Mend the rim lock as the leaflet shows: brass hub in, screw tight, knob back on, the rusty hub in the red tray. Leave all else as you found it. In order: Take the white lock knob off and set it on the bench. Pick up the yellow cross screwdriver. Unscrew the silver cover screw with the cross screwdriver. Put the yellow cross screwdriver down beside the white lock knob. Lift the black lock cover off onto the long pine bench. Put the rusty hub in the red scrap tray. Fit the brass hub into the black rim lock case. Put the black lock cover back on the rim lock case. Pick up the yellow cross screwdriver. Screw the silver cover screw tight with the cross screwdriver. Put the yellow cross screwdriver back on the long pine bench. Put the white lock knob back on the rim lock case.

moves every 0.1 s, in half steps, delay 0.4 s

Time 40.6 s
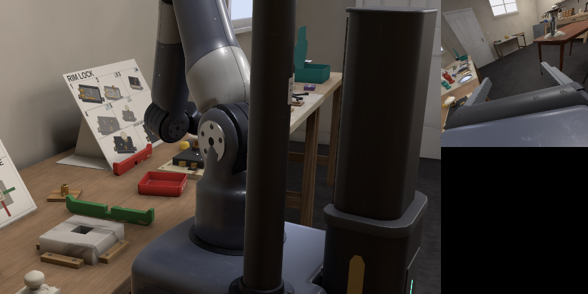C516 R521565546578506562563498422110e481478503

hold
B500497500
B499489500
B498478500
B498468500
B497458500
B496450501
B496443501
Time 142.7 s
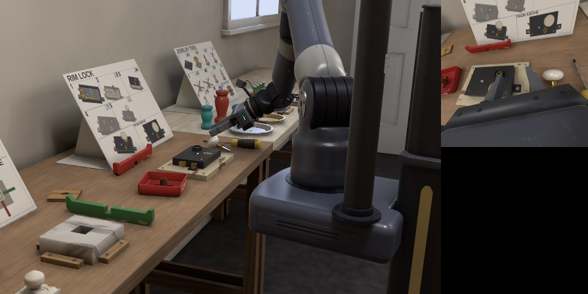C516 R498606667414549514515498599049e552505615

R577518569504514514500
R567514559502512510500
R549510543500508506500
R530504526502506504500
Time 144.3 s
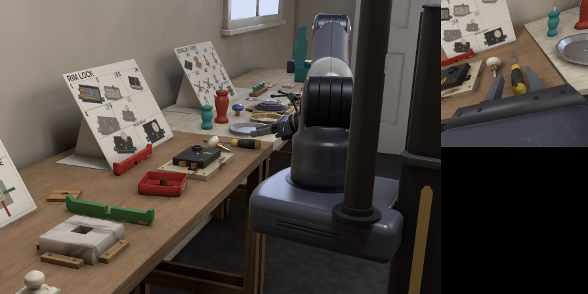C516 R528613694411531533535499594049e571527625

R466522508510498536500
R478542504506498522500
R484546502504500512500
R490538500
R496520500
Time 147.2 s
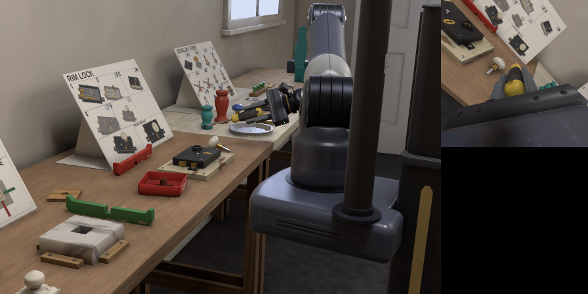C516 R519595689407537509470414541033e566515620

R477458460568438473500
R475456460566434475500
R475458458564432477500
R473462456560428477500
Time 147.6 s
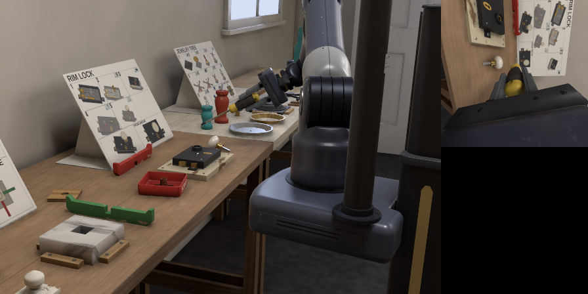C516 R517586682415553500448416483033e562505614

R471466454556426479500
R467468454556422479500
R467470452552422481500
R467472450548420481500
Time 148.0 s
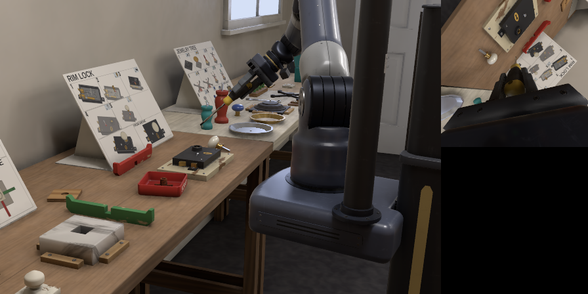C516 R512577673429570493458450424033e555494605

R467476450546416481500
R465480450542414481500
R465484448540412481500
R465488446536410482500
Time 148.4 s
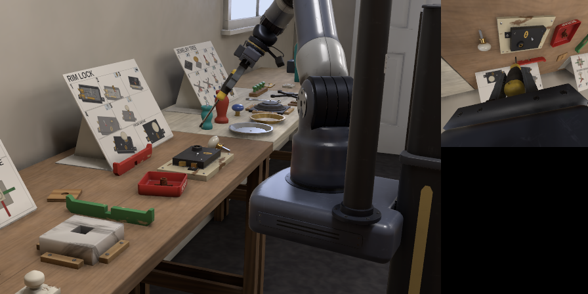C516 R504570662449585489513495401033e546484592

R465492448532410482500
R465496448528410482500
R465502448524408482500
R465510450520406480500
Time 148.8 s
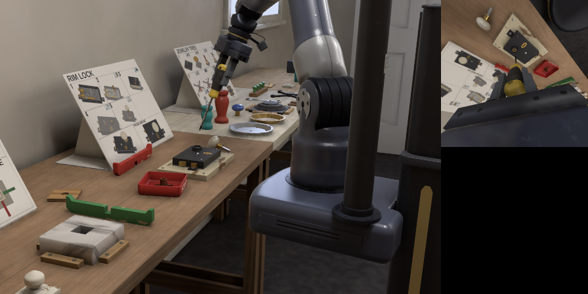C516 R498567653467594490565515425033e542480585

R467518458518412480500
R476528472512434484500
R486532486506460490500
R494522496500482496500
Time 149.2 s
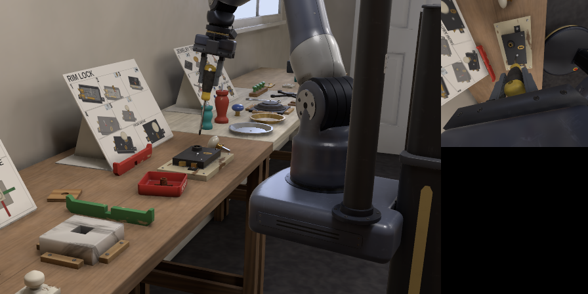C516 R489567641488599495599512496033e535477576

R498506498
R500498498500500500500
hold
R502500502
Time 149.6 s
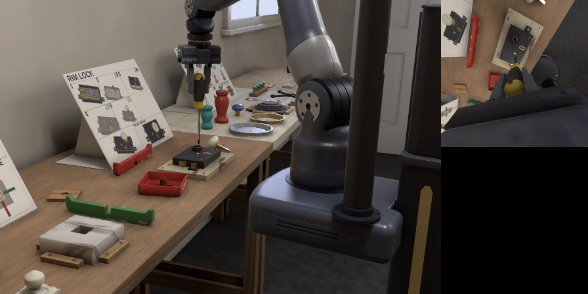C516 R485572636500600500593500537033e531478575

R498506510
R496512516502500500500
R498512510
R500510502
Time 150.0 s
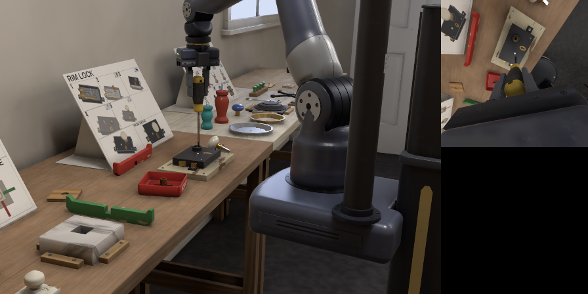C516 R484573636500600500592500539033e530478575

R502508496
R502508496
R502506496
R500506496
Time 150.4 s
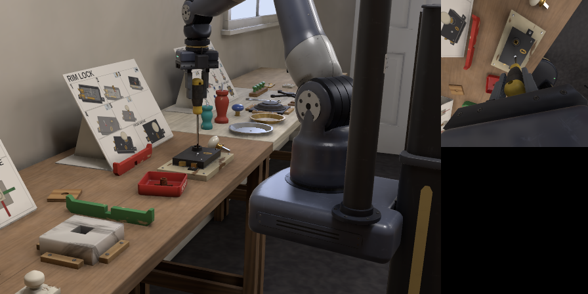C516 R484576638500600500592500539033e529479577

R500506498
R502506498
R502506498
R502506498
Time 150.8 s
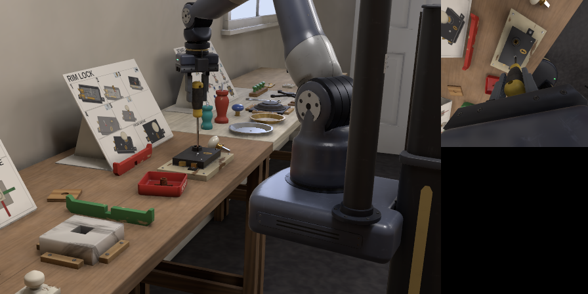C516 R484578637500600500592500539033e528480578

R502508498
hold
hold
R502508500
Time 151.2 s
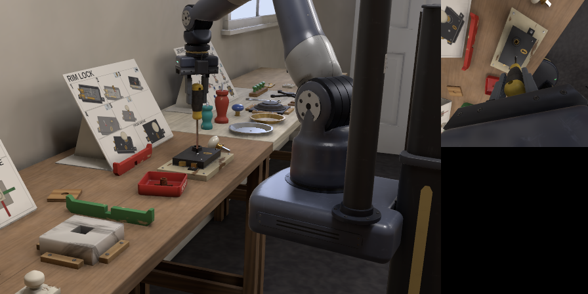C516 R484579637500600501592500539033e528480578

R502508502498506500500
R504508502500532500500
R504508502500560500500
R504508502500574500500
R504508502500578500500
R506508502500578500500
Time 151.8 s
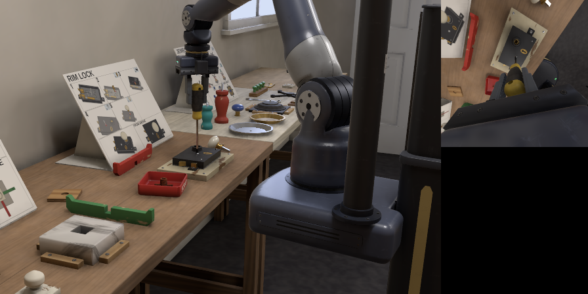C516 R484579637500600500594500535033e528480578

R506508500500578500500
R506508500500578500500
R506508500500578500500
R506508500500578500500
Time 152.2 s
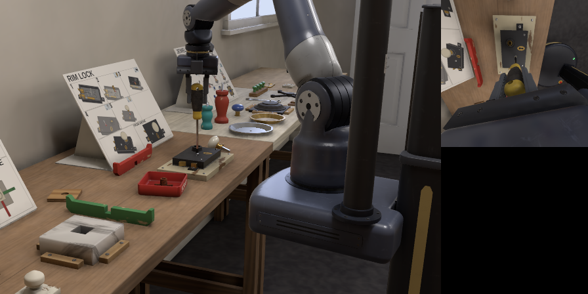C516 R484579638500600500599500489033e528480578

R506510498500578500500
R506510498500578500500
R506508498498580500500
R506508496498594500500
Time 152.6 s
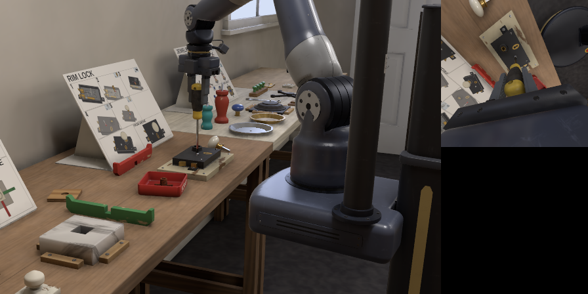C516 R485579638499600501577501436033e529480578

R506508494498608500500
R504508492498616500500
R504508492498618500500
R502508492498618500500
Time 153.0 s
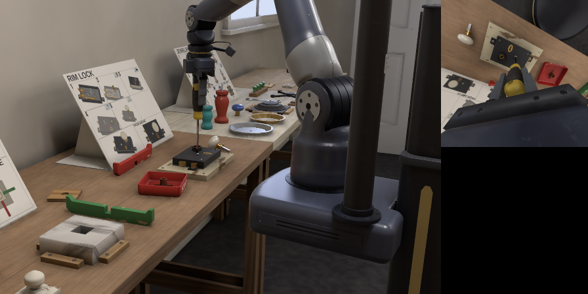C516 R486579638499600501521501402033e529479578

R502508492498618500500
R500508494498616502500
R500508494498618502500
R498508494498618502500
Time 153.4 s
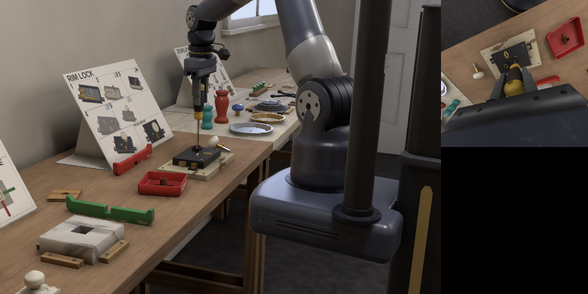C516 R486579637500600501449501414033e530479577

R496508494498618500500
R496508496498618500500
R496508498498616502500
R496508500498618502500
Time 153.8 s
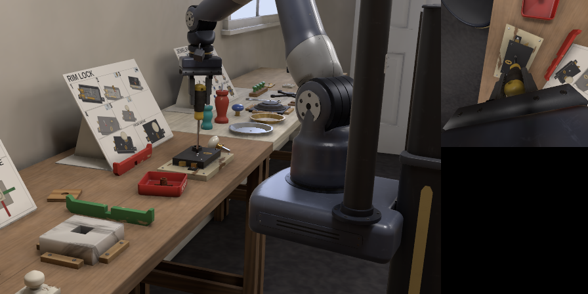C516 R486579636500600501400500494033e530479576

R496506500498610502500
R498498500498566502500
R502490498498512500500
R504490498500452500500
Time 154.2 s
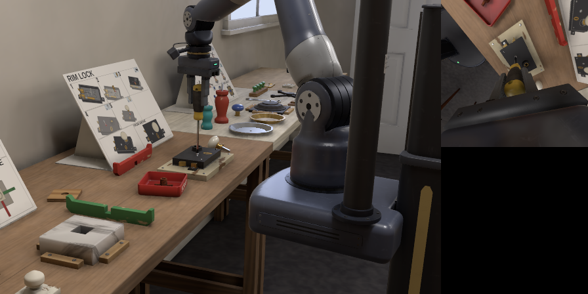C516 R485579635500600501431499573033e529479577

R506494498500408500500
R506498498500390498500
R506498500500386498500
R506498500500386498500
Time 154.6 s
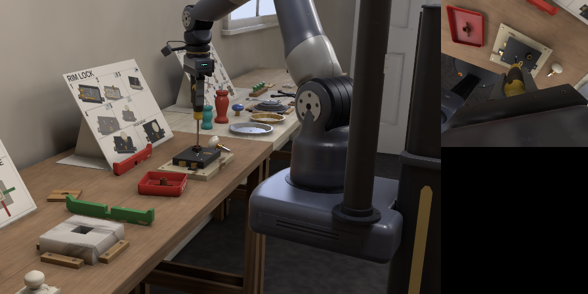C516 R484579635500600500462500593033e529479577

R508498502500386498500
R506498502500386498500
R504498504500384500500
R504500504500386500500
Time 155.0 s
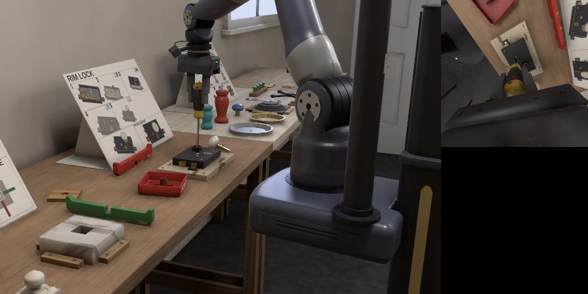C516 R485578635500600500405500531033e530478576

R504500504500386498500
R502498506502386498500
R500498506502386498500
R498498504500386498500
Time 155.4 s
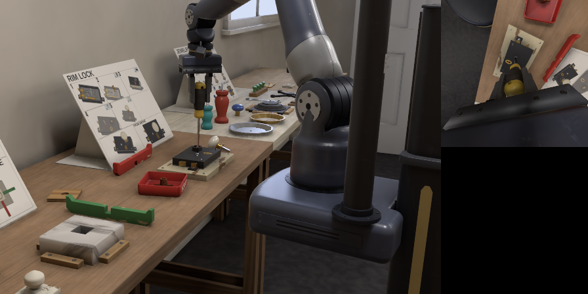C516 R486578636500600500415500448033e530478577

R498500504500384498500
R498500504500384500500
R496498502500386500500
R496498500500384498500
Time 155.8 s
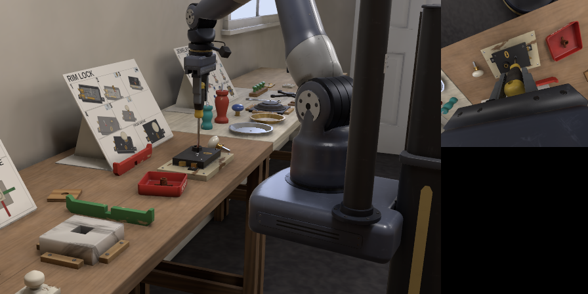C516 R486578637500600501473501404033e530479577

R496498500502386498500
R496498498502384500500
R496498498500386500500
R496500496500386498500
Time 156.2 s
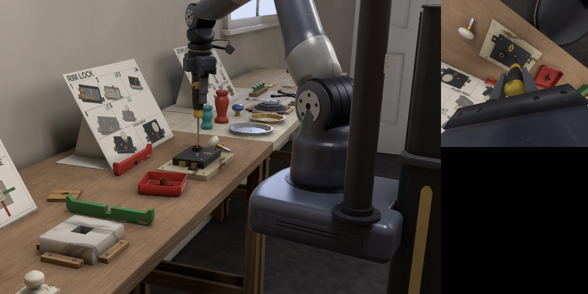C516 R486578638500600500556500417033e529479578

R496504496500392498500
R498508496500432500500
R500512498500476500500
R502510498500496500500
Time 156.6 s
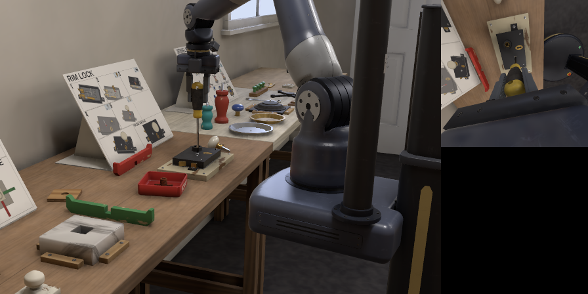C516 R484578638500600500599500488033e529480578

hold
R502508500
hold
R502508500500510500500
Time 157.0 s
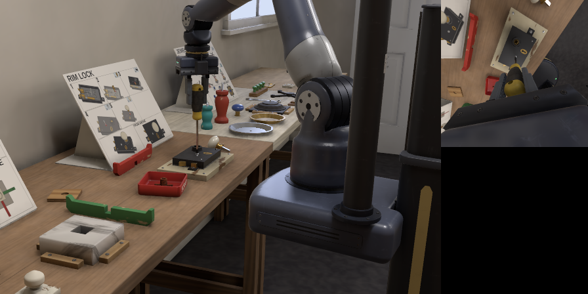C516 R484579637500600500592500539033e528480578

R504508502500550500500
R506508504500592502500
R508508504500612502500
R508508502500618500500
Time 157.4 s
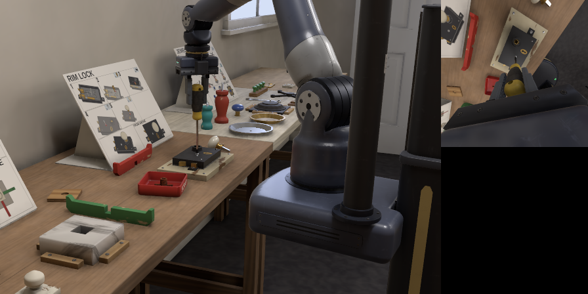C516 R484579637500600500593500537033e528480578

R508508500500618500500
R508508498500618500500
R508508498500616500500
R508508496498618500500
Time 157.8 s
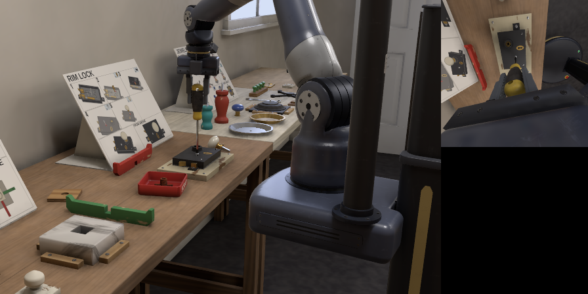C516 R485579638499600500593501464033e529480579

R508508496498618500500
R506508494498618500500
R506506492498618500500
R504506492498620500500
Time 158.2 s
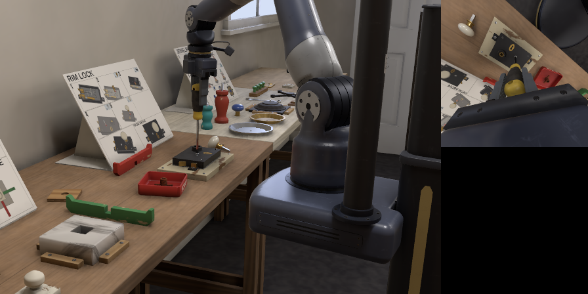C516 R486579638499600501532501405033e529479578

R502506492498618500500
R502506492498618500500
R500506492498618502500
R498506494498618502500
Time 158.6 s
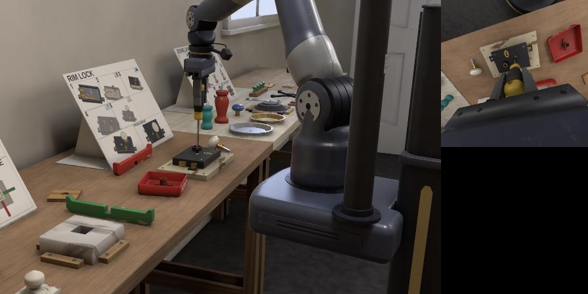C516 R486579637499600501458501409033e530479577

R496506494496620502500
R496506496496618502500
R496506496498618502500
R496506498498618502500
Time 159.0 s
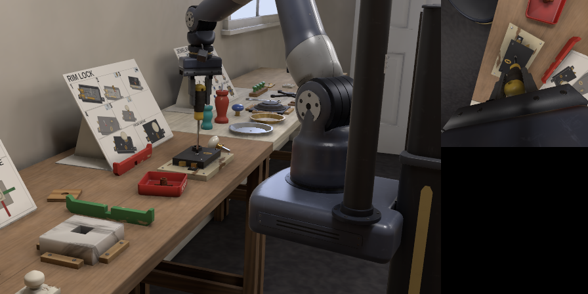C516 R486579636500600502401500484033e530479576

R496506500498618502500
R496506500498608502500
R498498498500566502500
R500492498500512502500
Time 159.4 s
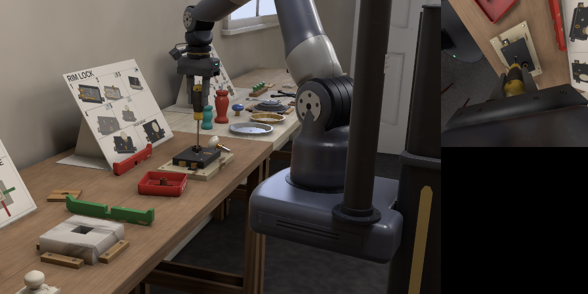C516 R485579635500600501424500566033e529479577

R504490498498454500500
R506494498498410500500
R508498498500390500500
R508498498500386498500
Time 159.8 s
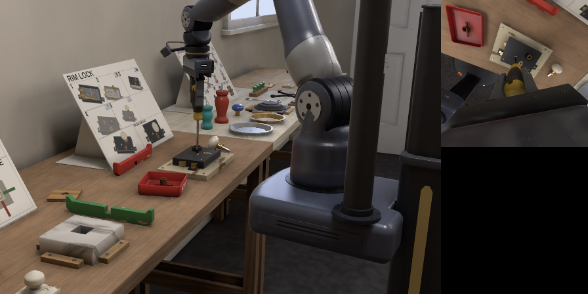C516 R484579635500600501464499593033e528479577

R506498500500384498500
R506500502500386498500
R506500502502386498500
R506498504502386498500
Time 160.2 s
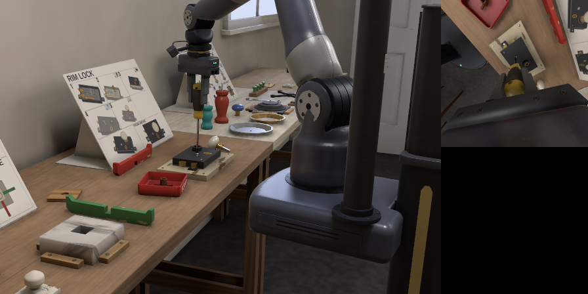C516 R485578635500600500414500551033e529479576

R504498504500386498500
R504500504500386498500
R502500506500386498500
R502498506500386498500
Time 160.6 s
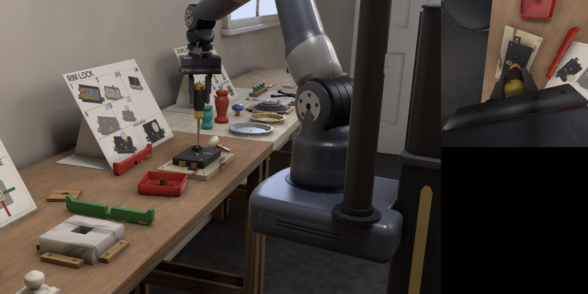C516 R486578636500600501406501467033e530478576

R500498506500386500500
R498498504500386500500
R498498504500384498500
R496498502502384498500
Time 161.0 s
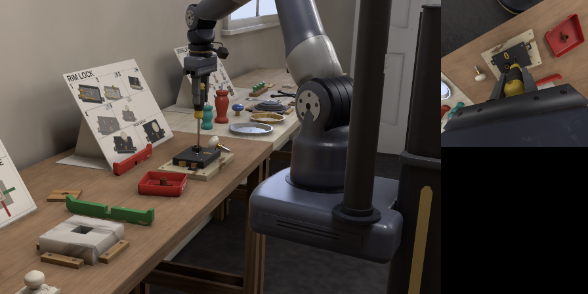C516 R486578637501600500474501404033e530479577

R496500502502384498500
R496498500500384498500
R496498498500386498500
R494498498500386500500
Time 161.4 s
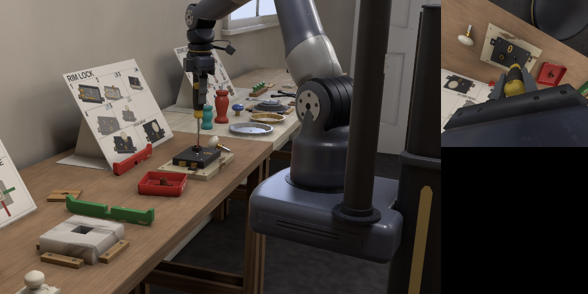C516 R486578638500600500547500412033e529479578

R494500498500386500500
R496504496500394500500
R498508496500432500500
R502510498500474500500
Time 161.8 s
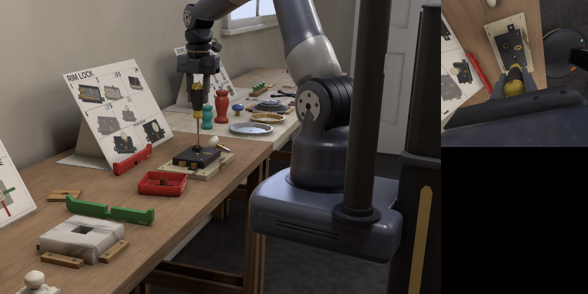C516 R484578638500600501599500489033e528480578

hold
hold
hold
R502508502500550500500
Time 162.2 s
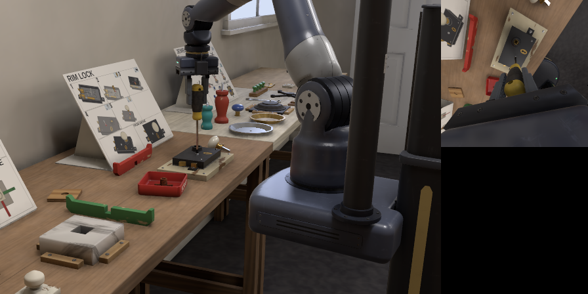C516 R484579638500600500592500539033e528480578

R506508504500598500500
R508508504500616502500
R508508502500620502500
R508508500500620500500
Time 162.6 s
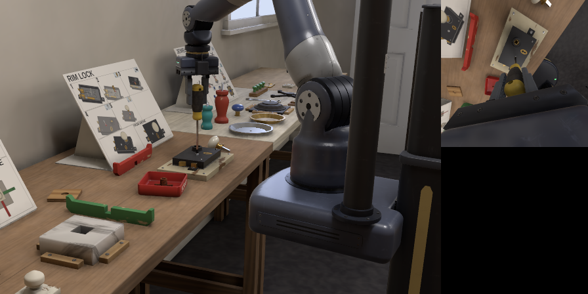C516 R484579638500600500593500536033e528480578

R508508498500620500500
R510508496500618500500
R508508496498620500500
R508508494498620500500
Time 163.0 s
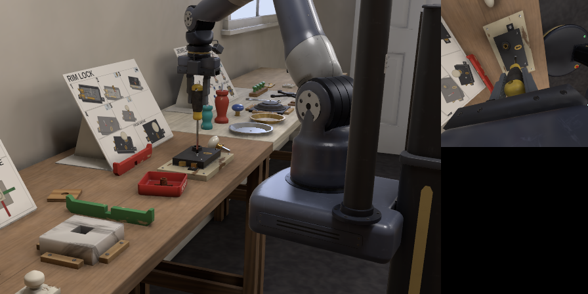C516 R485579638499600500589501454033e529480579

R506508494498618500500
R506508492498618500500
R504506492498618500500
R502506492498618500500
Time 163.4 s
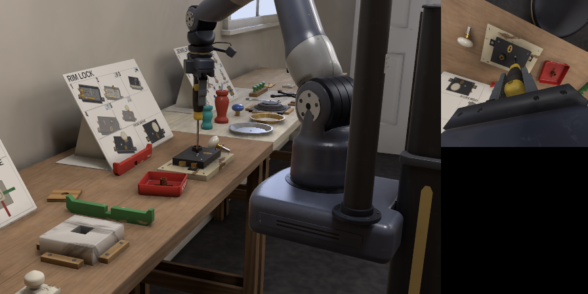C516 R486579638499600501511501401033e529479578

R500506492498618500500
R500506492498620502500
R498506492498618502500
R496506494498618502500
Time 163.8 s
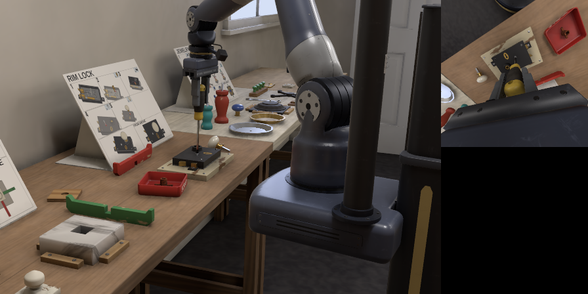C516 R486579636500600501440501420033e530479577

R496506496496618502500
R496506498496616502500
R494506498498618502500
R496506500498618502500
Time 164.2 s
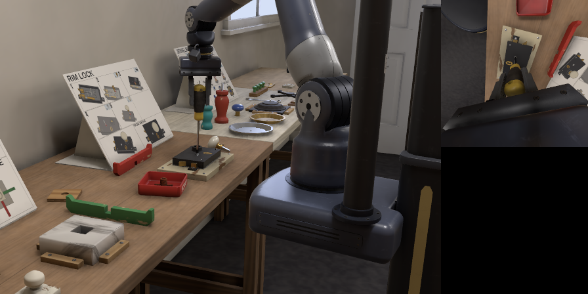C516 R486580635500600502400500495033e530479576

R496506500498612504500
R498498500498568502500
R500492498498512502500
R504490498498452500500
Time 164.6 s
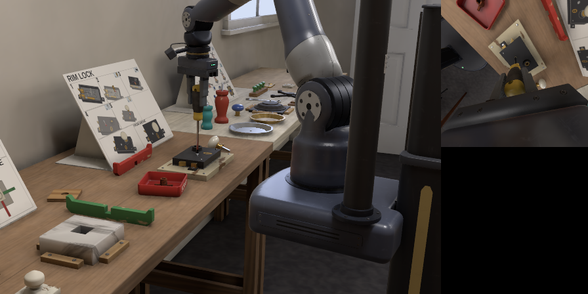C516 R484580635501600501439500580033e528479577

R506494496500408500500
R508498498500390500500
R508498498500388498500
R508498500500384498500
